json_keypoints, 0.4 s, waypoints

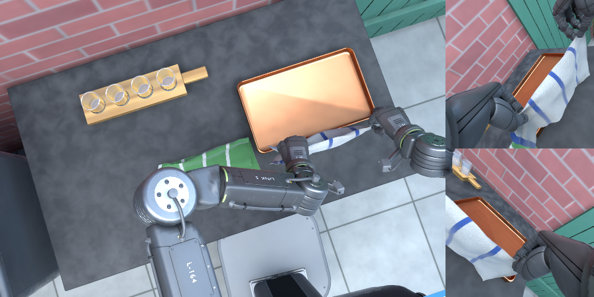R 436 -267 172, 0 0 -100, 99 10 0, 0, tips 13 36 102, 17 46 106, 4 47 104, -11 41 103, -23 43 92. L 418 -57 173, 0 1 -100, -98 20 0, 0, tips 13 -33 104, 14 -45 106, 4 -44 105, -11 -39 103, -23 -40 92. Base. Camera 388 133 1125, 8 -2 -100, -23 -97 0
{"right": {"points": [436.5, -267.4, 291.8, 426.2, -267.8, 171.8, 446.1, -265.8, 171.7], "thumb": [13.2, 35.5, 102.2], "index": [17.1, 46.3, 106.0], "middle": [3.6, 47.5, 104.1], "ring": [-10.8, 41.3, 102.5], "little": [-23.0, 42.6, 91.5]}, "left": {"points": [418.0, -57.4, 293.1, 407.8, -54.8, 173.2, 427.5, -58.8, 173.1], "thumb": [13.1, -32.9, 103.6], "index": [13.8, -45.0, 105.9], "middle": [4.3, -44.4, 105.2], "ring": [-10.8, -38.5, 102.6], "little": [-22.8, -40.1, 91.7]}, "base": [0.0, 0.0, 0.000]}

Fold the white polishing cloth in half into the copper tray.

{"right": {"points": [434.3, -262.4, 294.1, 424.0, -263.3, 174.1, 443.9, -261.3, 174.1], "thumb": [13.8, 42.8, 99.6], "index": [16.6, 35.3, 101.8], "middle": [3.6, 44.6, 103.1], "ring": [-10.8, 40.3, 102.5], "little": [-22.7, 43.1, 91.5]}, "left": {"points": [415.7, -52.6, 294.3, 405.7, -50.5, 174.4, 425.3, -54.4, 174.3], "thumb": [14.9, -52.3, 95.3], "index": [16.7, -28.8, 98.9], "middle": [4.3, -38.3, 102.2], "ring": [-10.6, -39.0, 102.3], "little": [-22.7, -40.1, 91.7]}, "base": [6.0, -11.2, -0.011]}
